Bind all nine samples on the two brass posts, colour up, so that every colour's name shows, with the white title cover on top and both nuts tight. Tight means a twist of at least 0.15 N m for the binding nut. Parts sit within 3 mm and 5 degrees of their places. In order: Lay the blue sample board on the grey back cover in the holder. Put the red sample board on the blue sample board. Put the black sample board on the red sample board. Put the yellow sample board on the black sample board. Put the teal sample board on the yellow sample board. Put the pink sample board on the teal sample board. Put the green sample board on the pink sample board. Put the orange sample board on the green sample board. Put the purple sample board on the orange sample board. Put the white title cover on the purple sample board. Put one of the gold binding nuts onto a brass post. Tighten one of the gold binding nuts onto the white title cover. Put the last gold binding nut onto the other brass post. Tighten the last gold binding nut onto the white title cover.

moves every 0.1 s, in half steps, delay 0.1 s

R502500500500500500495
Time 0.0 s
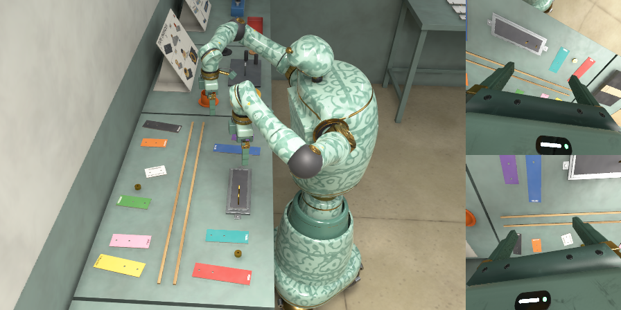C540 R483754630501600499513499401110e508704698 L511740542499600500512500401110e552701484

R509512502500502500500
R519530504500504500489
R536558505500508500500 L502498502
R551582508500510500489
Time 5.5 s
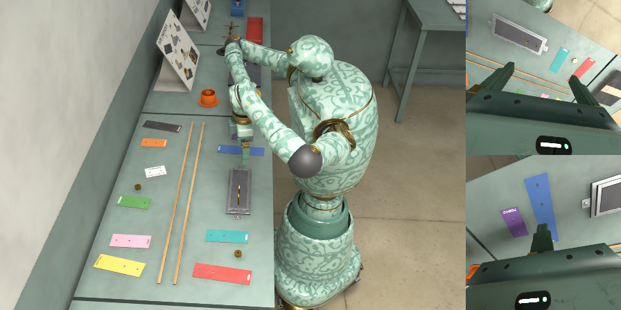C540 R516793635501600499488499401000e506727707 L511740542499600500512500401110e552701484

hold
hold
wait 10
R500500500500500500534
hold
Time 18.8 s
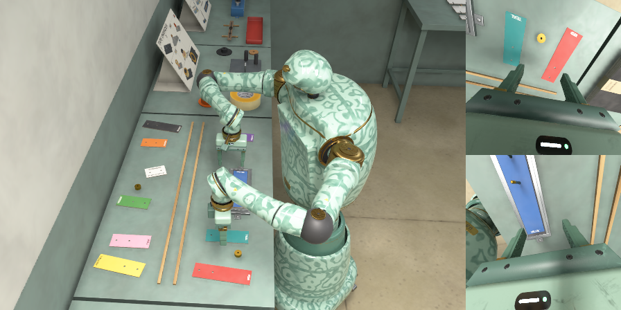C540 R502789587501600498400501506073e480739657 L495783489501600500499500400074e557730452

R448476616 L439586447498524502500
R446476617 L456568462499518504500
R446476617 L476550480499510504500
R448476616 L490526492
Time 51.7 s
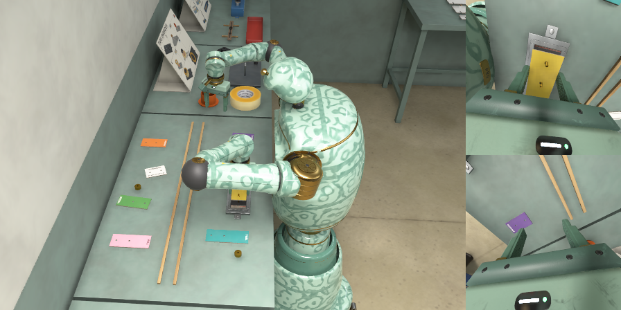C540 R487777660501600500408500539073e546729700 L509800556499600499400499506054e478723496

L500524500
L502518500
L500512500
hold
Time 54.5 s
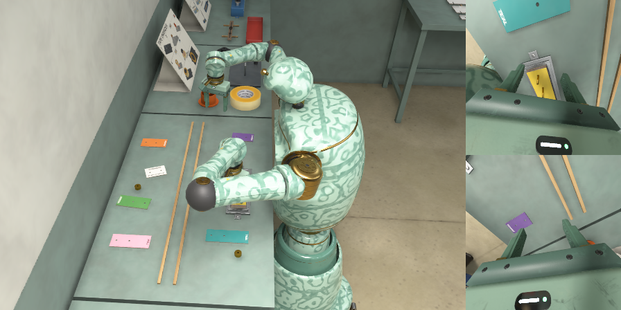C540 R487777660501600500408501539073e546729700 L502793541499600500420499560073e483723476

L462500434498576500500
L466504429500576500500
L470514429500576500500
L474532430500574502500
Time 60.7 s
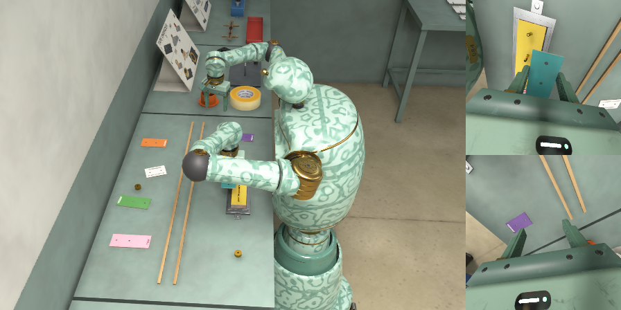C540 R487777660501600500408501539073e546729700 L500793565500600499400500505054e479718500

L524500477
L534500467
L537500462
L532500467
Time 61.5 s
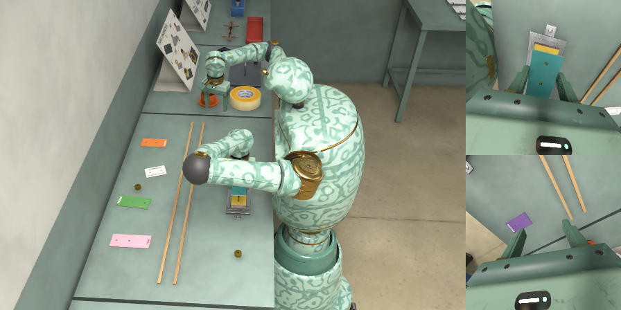C540 R487777660501600500408501539073e546729700 L509794556499600499400499505054e479716495

L502508498
L502508500
L500510500
L500520500
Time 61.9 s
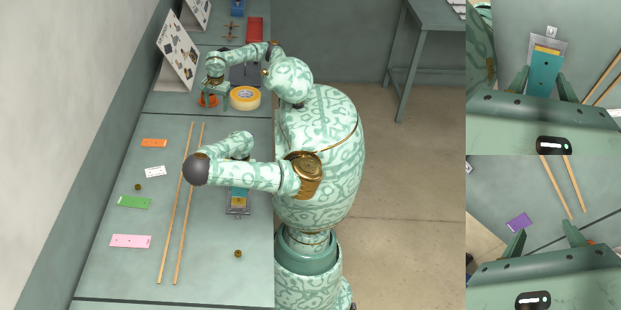C540 R487777660501600500408501539073e546729700 L509795556499600499400499505054e479718495

L502532500
L502538500e495538505
L500536500e494538501
L500524500
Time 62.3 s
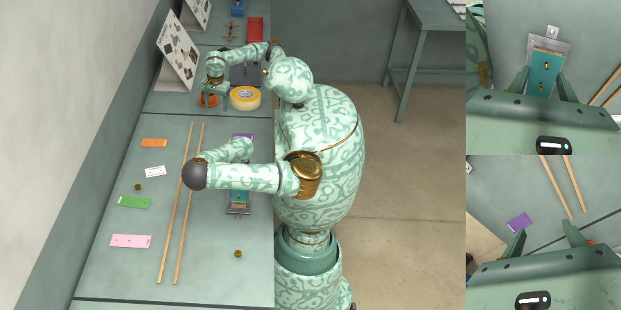C540 R487777660501600500408500539073e546729700 L509803556499600499400500506054e478725496

L500512500
L502504500
L502502500
hold
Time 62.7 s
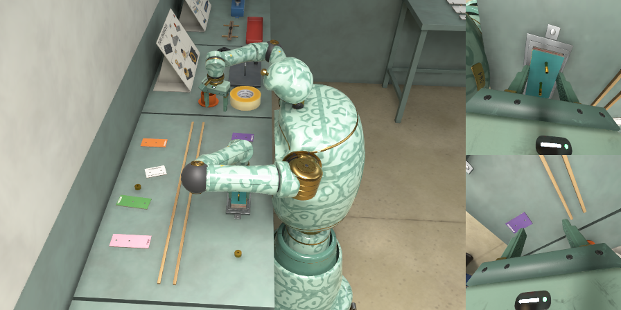C540 R487777660501600500408500539073e546730700 L509805556499600499400499505054e478726496

hold
L500500500
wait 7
L500500500500500500519
hold
hold
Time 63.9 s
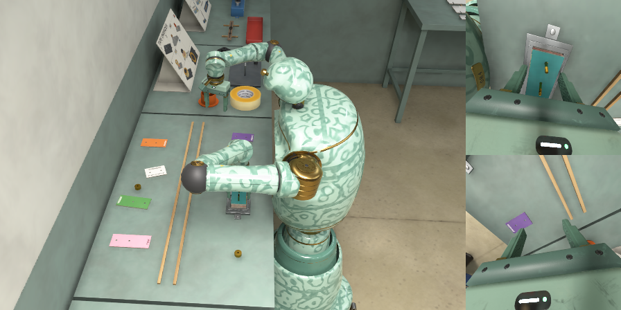C540 R487777660501600500408500539073e546730700 L509805556500600499400500505073e478726496

hold
L502498500
L502484500
L502462500
L479446488500510500500
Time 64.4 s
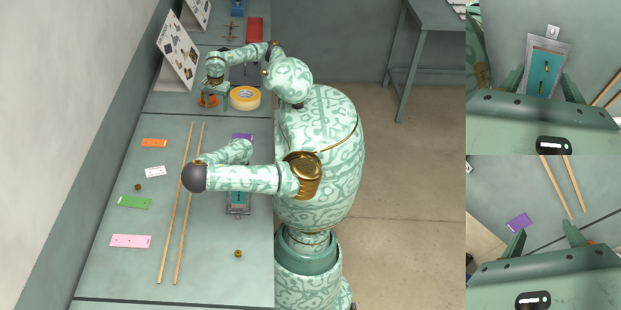C540 R487777660501600500408501539073e546730700 L509802556500600499400500505073e478725496

L446444472500526500500
L412460456500542500500
L392482448500552500500
L383496446500556500500
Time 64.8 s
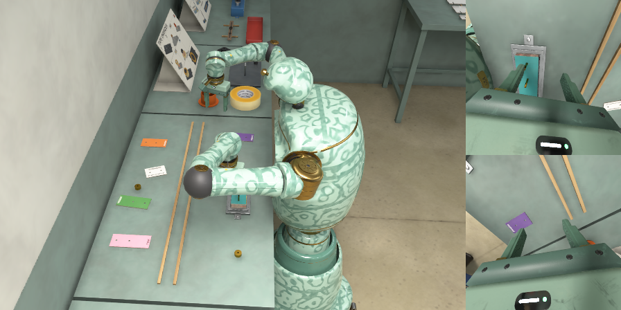C540 R487777660501600500408500539073e546730700 L493793548500600499405500532073e482721479

L379500443500556502500
L380500442500556502500
L380502440498556502500
L379502443498558502500
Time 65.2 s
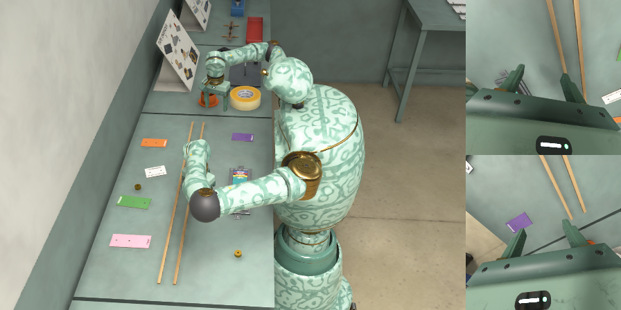C540 R487777660501600500408500539073e546730700 L472792537500600500423500563073e485727468

L379502443498558502500
L380500440500556502500
L380500440500556502500
L378502441498556502500
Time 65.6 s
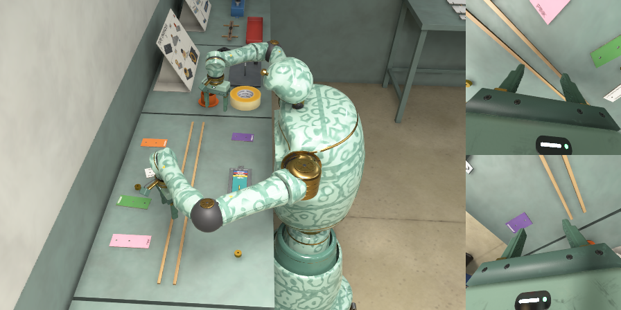C540 R487777660501600500408500539073e546730700 L443792523501600500459500591073e486734466

L379506444498556502500
L386520447498554502500
L397544451501550504500
L425558462501536504500
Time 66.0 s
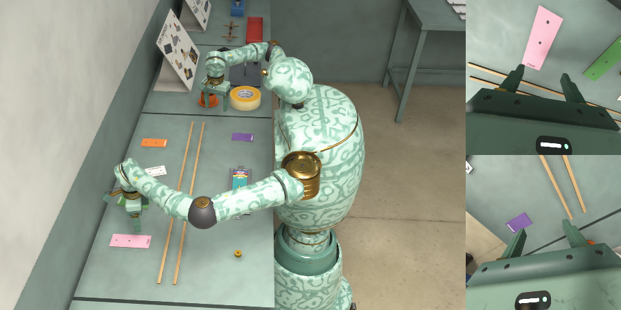C540 R487777660501600500408500539073e546730700 L420796512501600500497500600073e482741477

L457556478498520502500
L482538491496508503500
hold
hold
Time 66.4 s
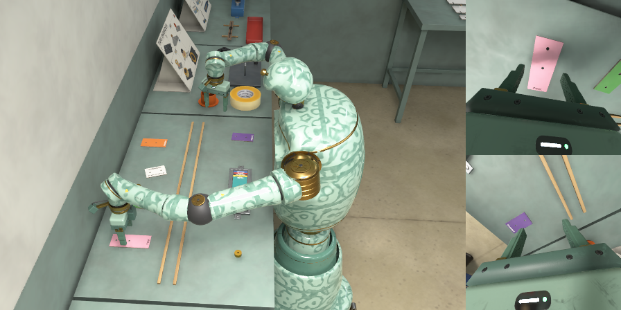C540 R487777660501600500408500539073e546730700 L414804509501600500506500600073e481746483

L500502500500500502500
hold
hold
hold
L500514500
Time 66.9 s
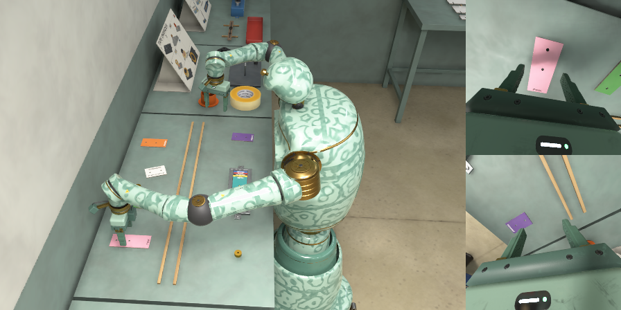C540 R487777660501600500408501539073e546730700 L414805509500600500506500600073e481746483

L500528500
L500534500
L500530500
L502522500
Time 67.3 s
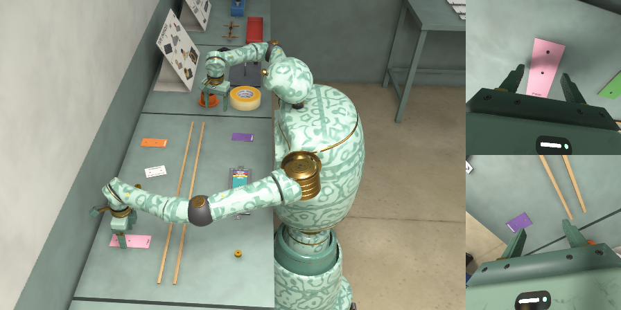C540 R487777660501600500408501539073e546730700 L413810509501600500506500600073e481749484

L500512500500500502500
hold
hold
L502500500500500500460
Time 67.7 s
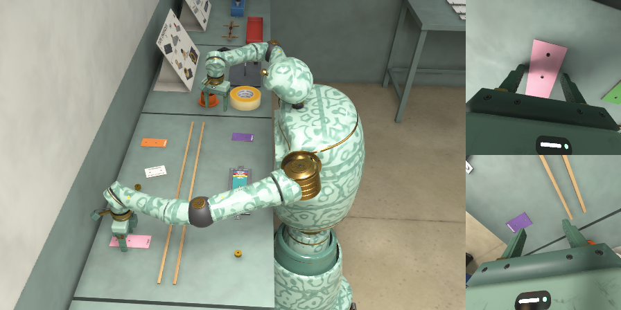C540 R487777660501600500408500539073e546730700 L413813509500600500506500600073e481750484

L502500500500500500460
L502500500500500500460
L500500500500500500490
L500500500500500500490
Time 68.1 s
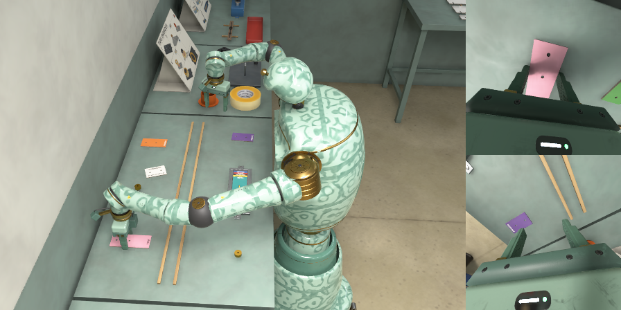C540 R487777660501600500408501539073e546730700 L413813509500600500506500600054e481750484

L500500500500500500490
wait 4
L502478500
L509454504500498500500
L530430518500484500500
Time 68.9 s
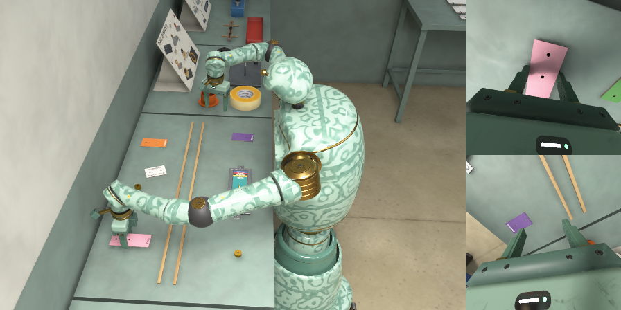C540 R487777660501600500408501539073e546730700 L414808509500600500506500600054e481748482

L556422536500470500500
L579428550500460500500e510452449
L593444557502454498500
L602468561501448496500
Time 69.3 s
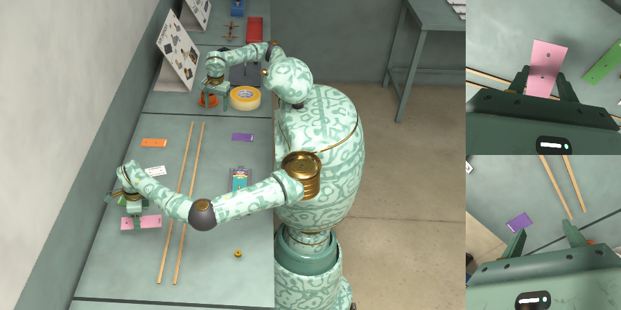C540 R487777660501600500408501539073e546730700 L426795517498600499484501599054e483742474

L607486566501446496500
L607496568501446496500
L609498568502444498500
L609498568500444498500
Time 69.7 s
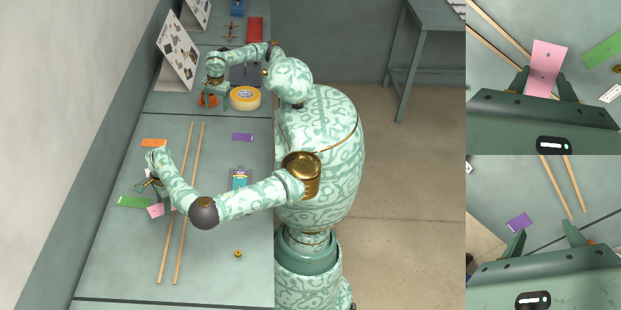C540 R487777660501600500408501539073e546730700 L450793533498600499443500582054e485734470

L609498568500444498500
L607498568502444498500
L607498568502446498500
L609498568502446498500
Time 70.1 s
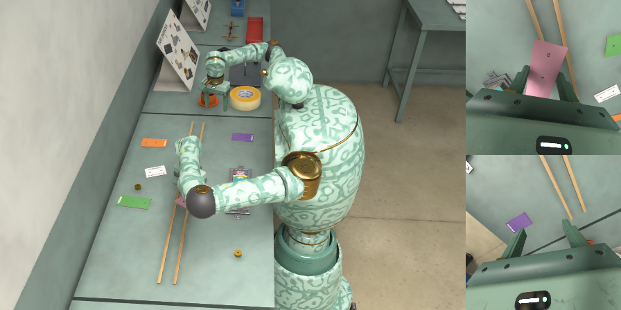C540 R487777660501600500408501539073e546730700 L469792545498600499418499558054e483729474

L607500568500444498500
L605500565500446498500
L598498562500450498500
L577498548502462498500
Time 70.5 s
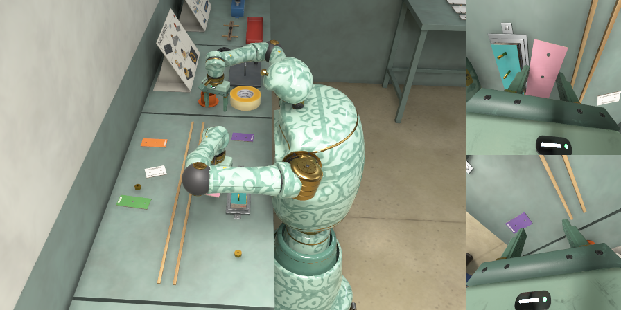C540 R487777660501600500408501539073e546730700 L493792561499600499402499518054e479719494

L551500533502474498500
L527500515502486498500
hold
hold
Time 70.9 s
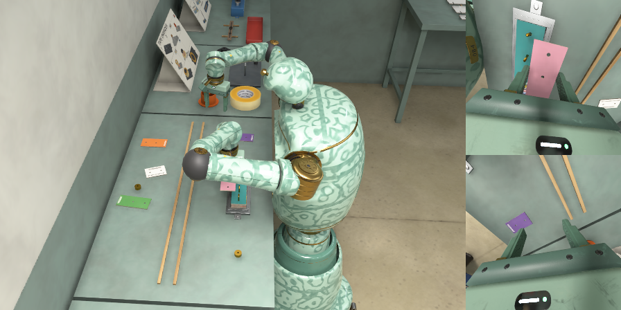C540 R487777660501600500408501539073e546730700 L500793565500600499400500506054e479717500

hold
L500500502
hold
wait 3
L513500493
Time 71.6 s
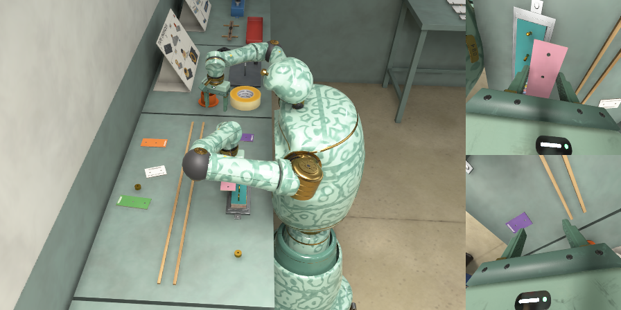C540 R487777660501600500408501539073e546730700 L500793565500600499400500506054e479717500

L526500487
L535500481
L538500478
L533502481500500502500
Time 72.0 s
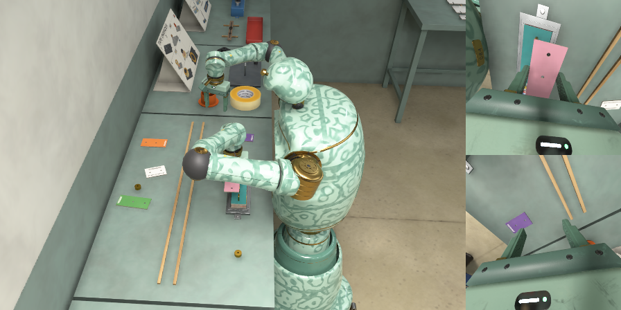C540 R487777660501600500408501539073e546730700 L504793563500600499400500506054e479716500

L524502485
L515504491
L507504496
L504506499
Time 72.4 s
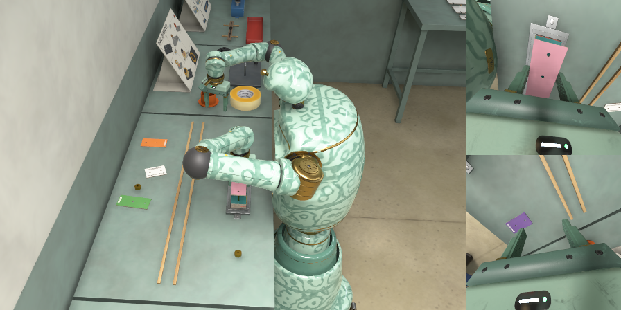C540 R487777660501600500408501539073e546730700 L509794560499600500400499506054e479715500

L502508500
L502510498
L500510498
L500518500
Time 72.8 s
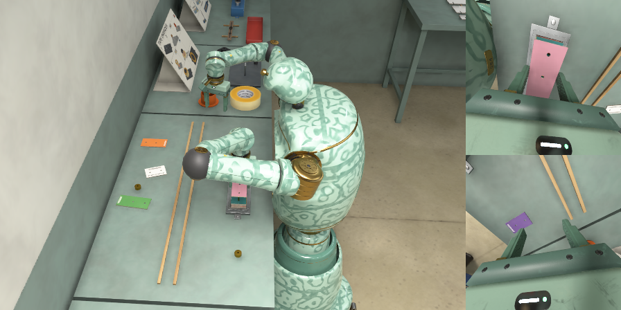C540 R487777660501600500408501539073e546730700 L510796560499600499400499506054e479717500

L500528500
L502532500
L502530500
L500522500
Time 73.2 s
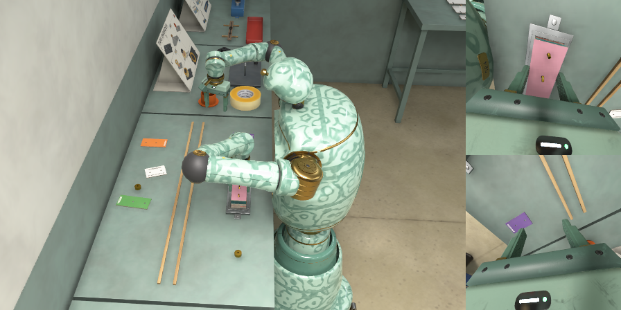C540 R487777660501600500408501539073e546730700 L509801560499600499400499506054e478722501

L500512500
L500504500
hold
hold
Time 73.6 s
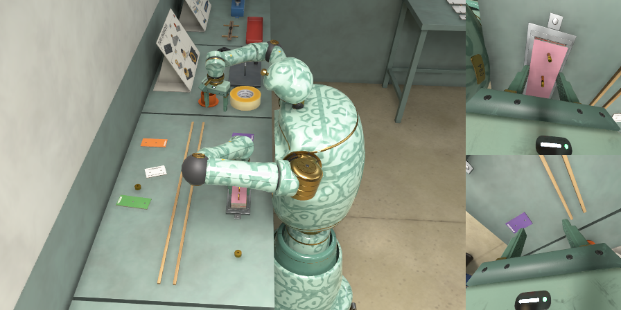C540 R487777660501600500408500539073e546730700 L509804560499600499400499506054e478723501

L500500500
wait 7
L500500500500500500519
hold
hold
L502498500
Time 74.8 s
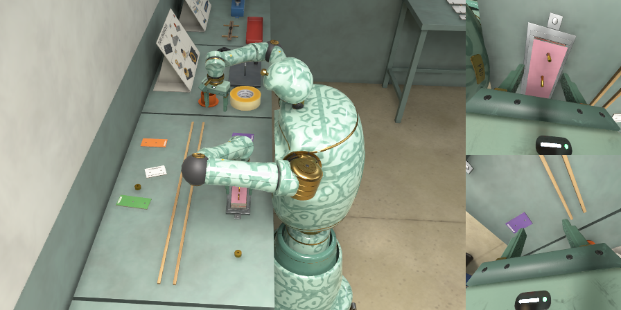C540 R487777660501600500408501539073e546730700 L509804560499600499400499506073e478723501

L502494500
L502476500
L493456497500496500500
L458448496500480500500
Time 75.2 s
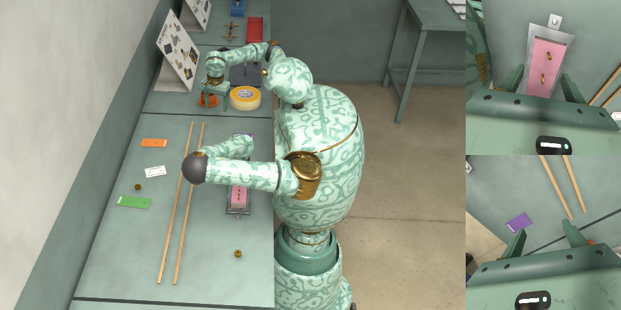C540 R487777660501600500408501539073e546730700 L509800560499600499400499506073e478721501

L422454497500464500500
L395474494500450500500
L380490493500442500500
L374498492500440500500
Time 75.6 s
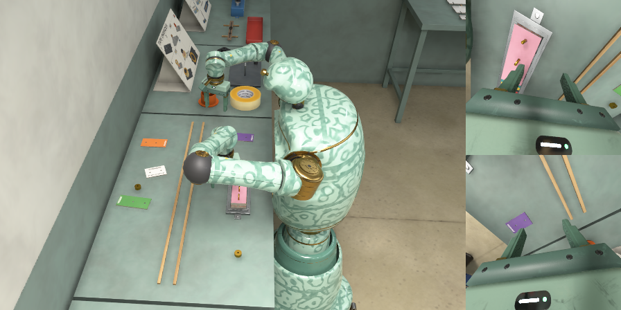C540 R487777660501600500408500539073e546730700 L492793559499600499403499477073e480714493

L374500492500440502500
L374502492500440502500
L372500493500440502500
L374500494498440502500
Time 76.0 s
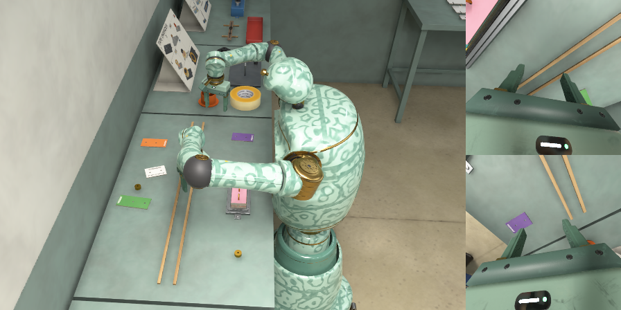C540 R487777660501600500408500539073e546730700 L463792557500600500425500434073e480716491

L372500493498438502500
L374504494500440502500
L378512494500442502500
L389534494500446502500
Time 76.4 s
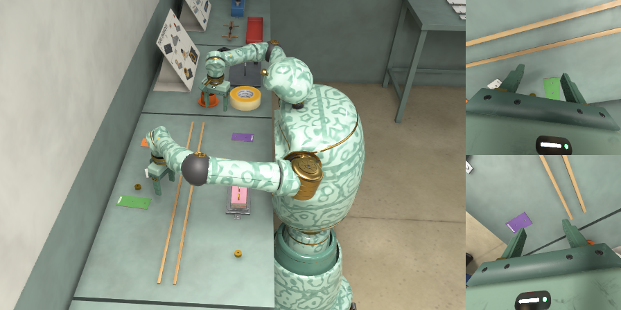C540 R487777660501600500408500539073e546730700 L436793555501600500460500408073e478721500

L405552496498454502500
L440556498498472502500
L473544499499488504500
L492526502501496504500
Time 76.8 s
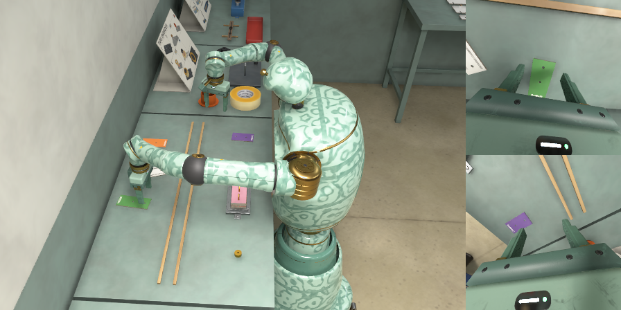C540 R487777660501600500408501539073e546730700 L422803554501600500482500402073e477732511

hold
hold
hold
hold
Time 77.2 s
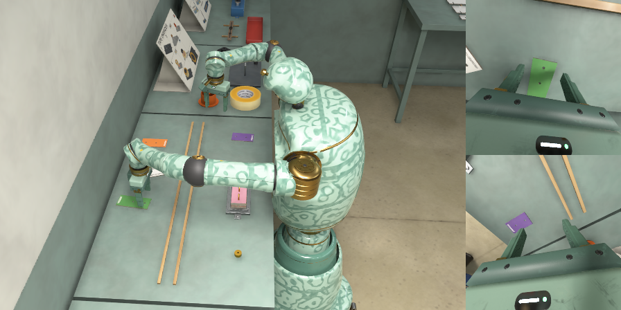C540 R487777660501600500408501539073e546730700 L422805554500600500483500402073e477733511

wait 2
L502514498
L500528498
L500534498
L500528500
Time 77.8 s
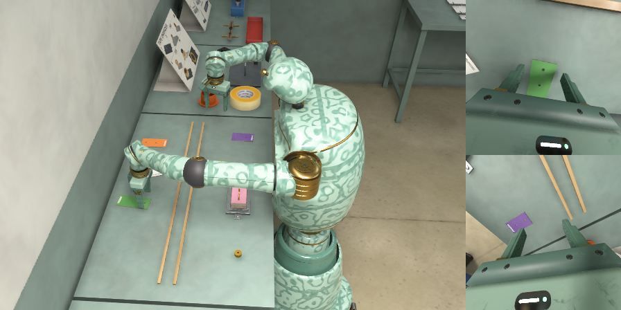C540 R487777660501600500408501539073e546730700 L422809554500600500483500401073e477736512

L502520500
L502512500
hold
hold
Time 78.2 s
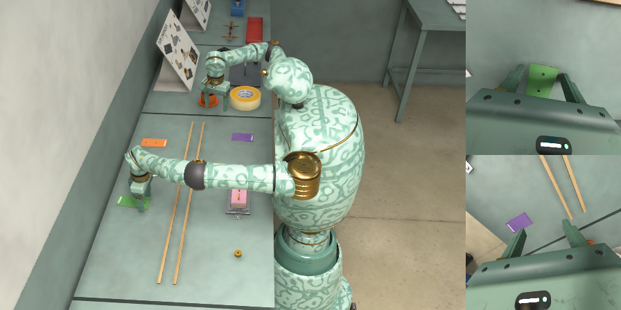C540 R487777660501600500408500539073e546730700 L422813554500600500483500401073e478739512

hold
L500498500500500502460
L500500500500500502460
L500500500500500500460
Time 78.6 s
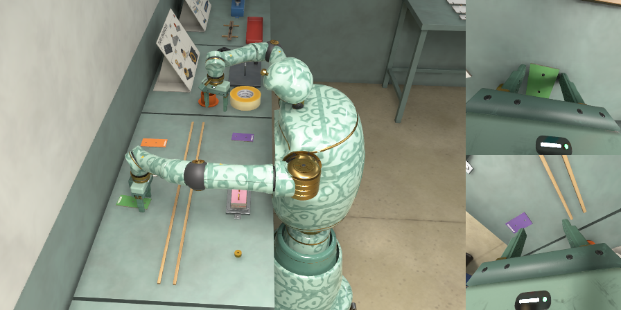C540 R487777660501600500408501539073e546730700 L422813554499600500483500402055e478738512

L502500500500500500490
L502500500500500500490
L500500500500500500490
L500500500
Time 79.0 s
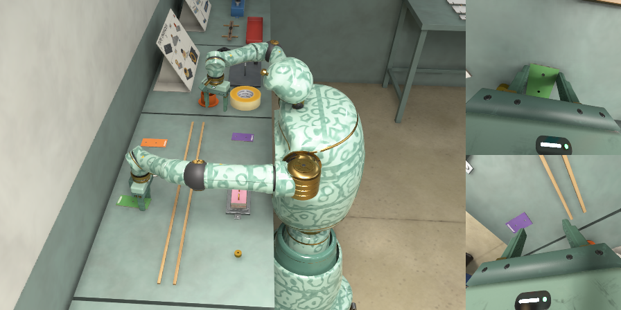C540 R487777660501600500408501539073e546730700 L422813554500600500483500402055e478738512

hold
hold
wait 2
L504476499
L512450500500506500500
